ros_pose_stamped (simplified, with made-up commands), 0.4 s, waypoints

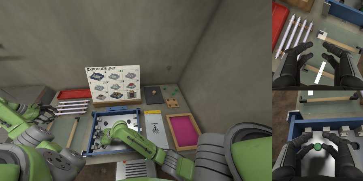R 253 234 69, -2 67 -75, 100 0 -2, 26, tips 18 -21 146, 18 21 147, -18 18 145, -18 -18 146. L 414 543 169, 15 -40 -91, -93 -36 0, 25, tips 18 21 146, 18 -20 146, -18 -20 146, -18 20 146. Base. Camera 108 -3 770, 63 -5 -78, -8 -100 0
right_pose: {position: {x: 0.2535, y: 0.2341, z: 0.0693}, orientation: {x: -0.663, y: -0.658, z: -0.244, w: 0.260}}
right_gripper: {position: 0.0260}
right_thumb: {thumb_x: 0.0184, thumb_y: -0.0214, thumb_z: 0.1464}
right_index: {index_x: 0.0184, index_y: 0.0206, index_z: 0.1466}
right_middle: {middle_x: -0.0184, middle_y: 0.0177, middle_z: 0.1451}
right_ring: {ring_x: -0.0184, ring_y: -0.0175, ring_z: 0.1457}
left_pose: {position: {x: 0.4136, y: 0.5426, z: 0.1693}, orientation: {x: 0.805, y: -0.551, z: 0.179, w: 0.124}}
left_gripper: {position: 0.0249}
left_thumb: {thumb_x: 0.0184, thumb_y: 0.0206, thumb_z: 0.1463}
left_index: {index_x: 0.0184, index_y: -0.0203, index_z: 0.1462}
left_middle: {middle_x: -0.0184, middle_y: -0.0203, middle_z: 0.1462}
left_ring: {ring_x: -0.0184, ring_y: 0.0203, ring_z: 0.1462}
base: {forward: 0.0000, left: 0.0000, turn_left: 0.000}

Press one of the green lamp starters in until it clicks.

right_pose: {position: {x: 0.2531, y: 0.2331, z: 0.0785}, orientation: {x: -0.659, y: -0.657, z: -0.254, w: 0.265}}
right_gripper: {position: 0.0281}
right_thumb: {thumb_x: 0.0184, thumb_y: -0.0222, thumb_z: 0.1464}
right_index: {index_x: 0.0184, index_y: 0.0220, index_z: 0.1466}
right_middle: {middle_x: -0.0184, middle_y: 0.0217, middle_z: 0.1464}
right_ring: {ring_x: -0.0184, ring_y: -0.0210, ring_z: 0.1459}
left_pose: {position: {x: 0.4136, y: 0.5433, z: 0.1695}, orientation: {x: 0.808, y: -0.548, z: 0.179, w: 0.122}}
left_gripper: {position: 0.0251}
left_thumb: {thumb_x: 0.0184, thumb_y: 0.0208, thumb_z: 0.1463}
left_index: {index_x: 0.0184, index_y: -0.0207, index_z: 0.1463}
left_middle: {middle_x: -0.0184, middle_y: -0.0207, middle_z: 0.1463}
left_ring: {ring_x: -0.0184, ring_y: 0.0207, ring_z: 0.1463}
base: {forward: 0.0002, left: -0.0002, turn_left: 0.000}
